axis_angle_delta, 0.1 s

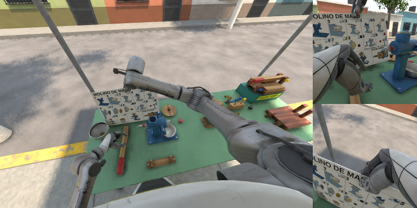R 673 73 309, -11 34 -93, 99 0 -12, 0, tips 17 42 133, 26 56 136, 6 54 135, -12 47 60. L 425 125 121, 17 -67 -72, -93 12 -34, 20, tips 14 -25 134, 17 -76 135, 7 -47 80, -10 -43 71. Base. Head -12 49. Camera 131 -15 758, 64 -13 -75, -20 -98 0

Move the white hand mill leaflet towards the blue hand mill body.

right position: 0.0 0.0 0.1; thumb: -0.5 2.8 -1.3; index: -0.4 -1.3 -0.6; middle: -0.1 -1.3 -0.8; ring: 0.0 0.0 0.0
left position: 0.0 0.0 0.0; rotation: 0.99 -0.15 0.03 0.1; gripper: 2.0; thumb: 0.0 0.0 0.0; index: 0.0 0.0 0.0; middle: 0.0 0.0 0.0; ring: 0.0 0.0 0.0
base: 0.0 0.0 0.0
head: 0.1 0.1
